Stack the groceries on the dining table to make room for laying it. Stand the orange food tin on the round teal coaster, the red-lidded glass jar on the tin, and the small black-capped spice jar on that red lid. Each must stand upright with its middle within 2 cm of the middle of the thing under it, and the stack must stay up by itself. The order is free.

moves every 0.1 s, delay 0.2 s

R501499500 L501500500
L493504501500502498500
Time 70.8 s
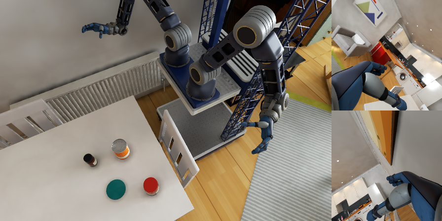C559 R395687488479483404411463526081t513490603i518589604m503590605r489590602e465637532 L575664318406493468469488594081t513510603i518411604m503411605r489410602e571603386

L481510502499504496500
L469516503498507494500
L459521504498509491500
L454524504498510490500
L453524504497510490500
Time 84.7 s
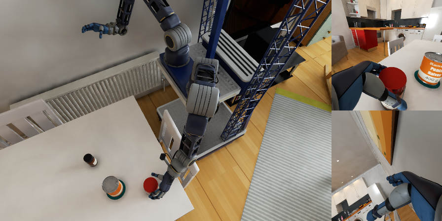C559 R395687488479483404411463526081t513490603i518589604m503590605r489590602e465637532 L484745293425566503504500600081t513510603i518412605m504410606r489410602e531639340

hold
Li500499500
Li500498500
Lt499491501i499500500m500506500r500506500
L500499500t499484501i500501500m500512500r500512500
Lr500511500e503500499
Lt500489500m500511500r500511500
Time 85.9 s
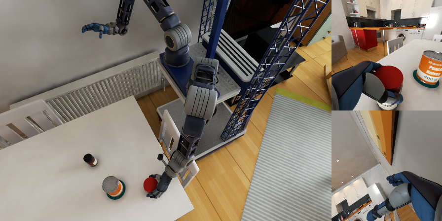C559 R395687488479483404411463526081t513490603i518589604m503590605r489590602e465637532 L482747293425566503504500600065t513497605i518419606m503420606r489422602e530641339

L499486500t503453486i499521499m500516498r501508500
L496472500500501500500t503454486
L493459500500502500500
L491451500500503500500e509467523
L486450500500504500500e509468524
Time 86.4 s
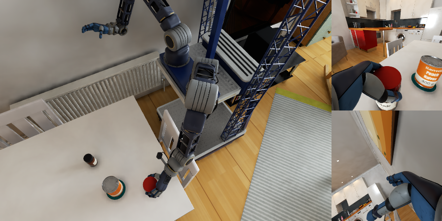C559 R395687488479483404411463526081t513490603i518589604m503590605r489590602e465637532 L481739293425567504505500600059t513494605i517424606m503421605r489422602e530636342

L481453500500504500500e505474523
L472458499500503500500e499481519
L466464499500503500500e495487514
L459474500500504500500e489496508
L455483500500504500500e484503502
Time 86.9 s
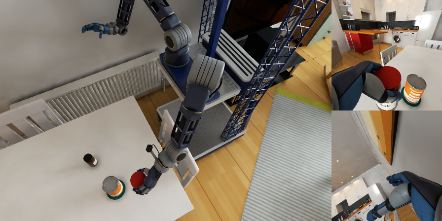C559 R395687488479483404411463526081t513490603i518589604m503590605r489590602e465637532 L469715292426567509512499599059t513494604i517423606m503421605r489422602e532621354

L452489500500503500500e480508498
L454493500500503500500e479511496
L461503500t502456487m501517498e478515494
L471511500499501500500
L485515500499501500500
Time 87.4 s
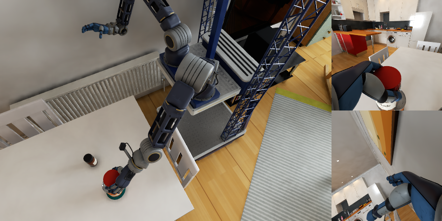C559 R395687488479483404411463526081t513490603i518589604m503590605r489590602e465637532 L443709292427567514518499598059t513494604i517423606m503421605r489422602e524622355

L496513500
L501506500
L501500501
hold
hold
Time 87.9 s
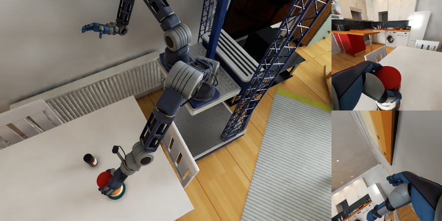C559 R395687488479483404411463526081t513490603i518589604m503590605r489590602e465637532 L437716292427567515519500598059t512494604i517423606m503421605r489422602e516628353

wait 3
L502497499
hold
Lt502456487i500519500
hold
hold
L501499501
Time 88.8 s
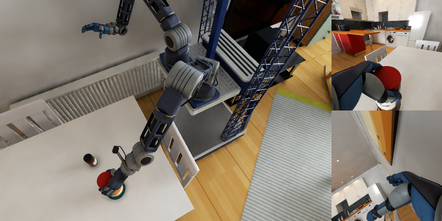C559 R395687488479483404411463526081t513490603i518589604m503590605r489590602e465637532 L437716292427567514519500598059t512494604i517423606m503421605r489422602e516628353

L501502501
L501504501
L502504501
L502503501
L501503500
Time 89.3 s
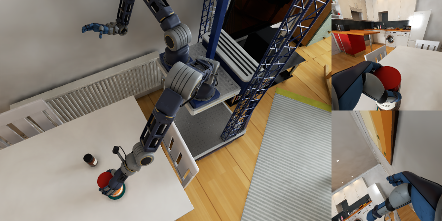C559 R395687488479483404411463526081t513490603i518589604m503590605r489590602e465637532 L437717292427567515519500598059t511494604i517423606m503421605r489421602e515629353

L501505501
L501497501
L502497501
hold
hold
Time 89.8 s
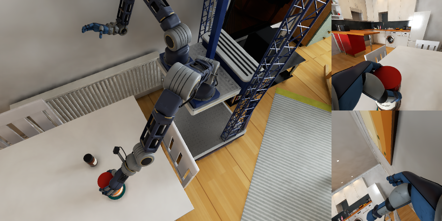C559 R395687488479483404411463526081t513490603i518589604m503590605r489590602e465637532 L437718292427567514519500598059t512494604i518423606m504421605r489421602e515629353

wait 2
L500500500t501476497i500509501m500509500r501505500
Lt499500500i500501500m500501500r500500501
Lt500502500i500498500m500498500r500498500
Lt500503500i500496500m500496500r500496500
Lt501512499i500493500m500490500r500489500
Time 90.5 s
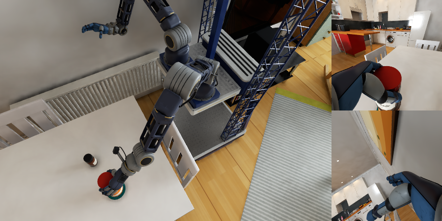C559 R395687488479483404411463526081t513490603i518589604m503590605r489590602e465637532 L437718292427567514519500598063t512496604i518422606m504420605r489421602e514629353

L501499501t501519497i500492499r500493500
Lt501514497i500491497r500494500
Lt500504499i500493497
hold
Lt500497502
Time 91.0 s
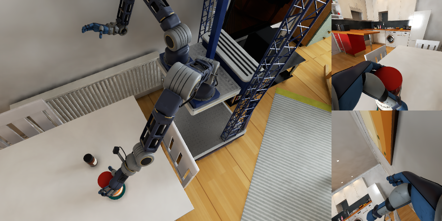C559 R395687488479483404411463526081t513490603i518589604m503590605r489590602e465637532 L437718292427567514519500598081t513515602i518411604m504410605r489411602e515629353

Li500496498
hold
hold
hold
L510491498t500498501i500497499m500502500r500502500
L520481497500500501500
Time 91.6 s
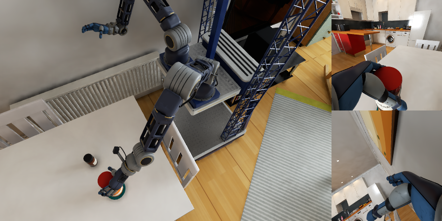C559 R395687488479483404411463526081t513490603i518589604m503590605r489590602e465637532 L437718292427567515519500598081t513511603i518410604m504410605r489410602e515629353

L527470498501501502500i500499500
L526464502501502503500i500502501e536479506
L507465514501502504500i500504502e521480513
L484471527501502504500e501483519
L471477534501502504500e489487520
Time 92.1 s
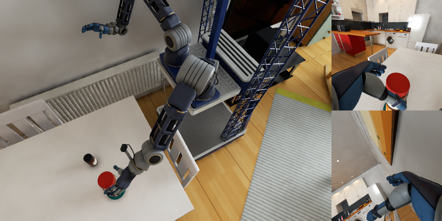C559 R395687488479483404411463526081t513490603i518589604m503590605r489590602e465637532 L447706292426565516520499598081t513509604i518409603m504412605r489412602e526622355

R501499500 L467483535501502505500e484491518
L465495535501502505500
L467508534501502505500
L474526526501503505500
L484541517501503505500
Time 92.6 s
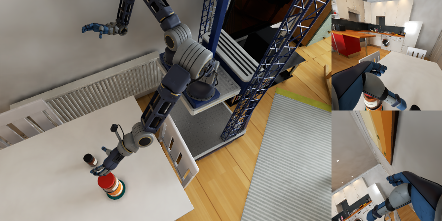C559 R395687488479483404411463526081t513490603i518589604m503590605r489590602e465637532 L432696309421558520524499597081t513509604i518412605m504412605r489412602e521616365

R501499500 L492549509501502505500e478532477
L497551504501502504500e483537473
L500552500501502504500e484540473
L501550500501501504500e485541476
L502541500
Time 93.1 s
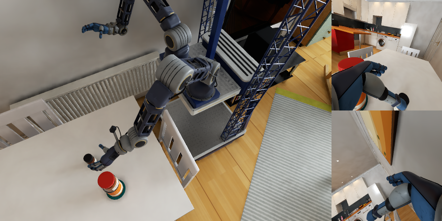C559 R395687488479483404411463526081t513490603i518589604m503590605r489590602e465637532 L423718318417551525529500596081t513509604i518412605m504412605r489412602e507629357

L502529500
L501514501
L501504500
hold
hold
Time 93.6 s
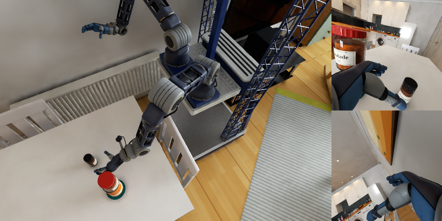C559 R395687488479483404411463526081t513490603i518589604m503590605r489590602e465637532 L423737318416547526529500596081t513509604i518412605m504412605r489412602e501645349

L490505504t500496501i500506501m500505500r500504500
L478511508500501500500i500507501
L470516511t500493500i500506500m500505500r500504500
L469517511500500499500t500495500i500504500m500505500r500504500
L475514509t500496500m500505500r500504500
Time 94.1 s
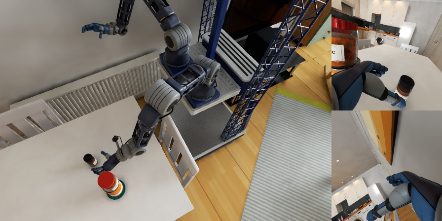C559 R395687488479483404411463526081t513490603i518589604m503590605r489590602e465637532 L417741320416547527530500595076t513505605i518418606m504416605r489415602e498648350

L483509506t500496501i500504501m500502500r500504500e490514502
L488506504t500485501i500510501m500504500
L491504503t500495500i500502500m500501500
Lt500489500i500504500m500504500
Lt500508499i500494499m500499500
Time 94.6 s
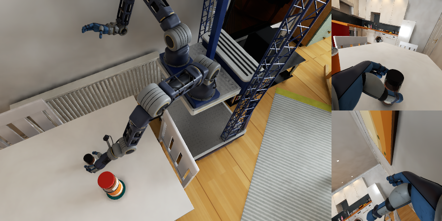C559 R395687488479483404411463526081t513490603i518589604m503590605r489590602e465637532 L405748323417548527530500595057t513494606i518426606m504422605r489420602e490657352

hold
L501499500
Lt500496500i500505500m500506500r500506500
Lt500489500i500512500m500512500r500512500
Li500512500m500512500r500511500
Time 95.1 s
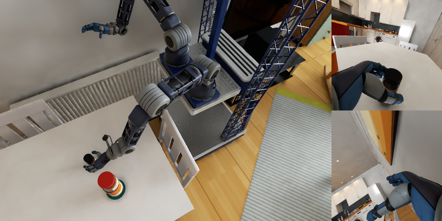C559 R395687488479483404411463526081t513490603i518589604m503590605r489590602e465637532 L404748324417548527530500595065t513499605i518422605m504422605r489421602e489657353

Lt500491500i500511500m500512500r500512500
Lt500490500i500512500m500512500r500512500
Lt500501500i500505500m500505500r500507500
Lt500495499i500501499m500499499
Lt501487498i500503499m500499499
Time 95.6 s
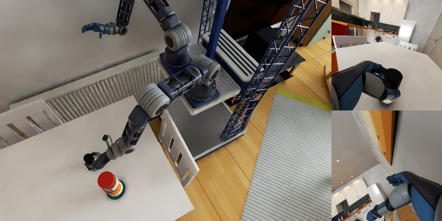C559 R395687488479483404411463526081t513490603i518589604m503590605r489590602e465637532 L404748324417548527530500595039t513489605i518437606m504437606r489439602e489658353

L501497500t501482497i500505499m500501499
L503486498t500485498m500503499r500502499
L505472496t500484497i500511498m500507498r501504499
L507461494500499501500
L509453493500498501500t501484497m500507499e517465506
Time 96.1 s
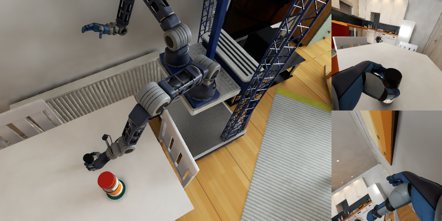C559 R395687488479483404411463526081t513490603i518589604m503590605r489590602e465637532 L405744323417548526530500595038t513486605i518436605m504436605r489439602e489656353

L510450492500498500500e520463508
L510450492500498500500e520464510
L511451491500498500500e521467510
L512452489e523470509
L515454487500499500500e524473508
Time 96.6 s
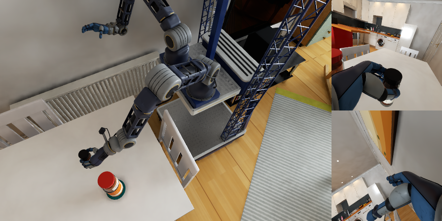C559 R395687488479483404411463526081t513490603i518589604m503590605r489590602e465637532 L410719319415548523527500596038t513487605i518437605m504437605r490440602e498637357

L519456485500498500500e526475507
L523459481500498500500e529479503
L525463477500498501500e530484500
L529468474500498501500e531488497
L532473472500498500500e532492494
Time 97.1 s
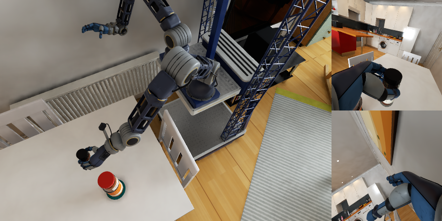C559 R395687488479483404411463526081t513490603i518589604m503590605r489590602e465637532 L419695310415548521523500597038t513487605i518437605m504437605r490440602e513622362

L534477470499498500500e532495491
L533484470
L527501476500499501500
L519516484
L509520493
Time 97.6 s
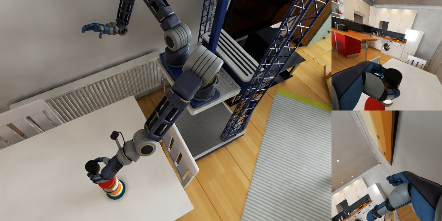C559 R395687488479483404411463526081t513490603i518589604m503590605r489590602e465637532 L436684294414548517520501598038t513487605i518437605m504437605r490440602e530617358

L503515498
L501508500
hold
hold
hold
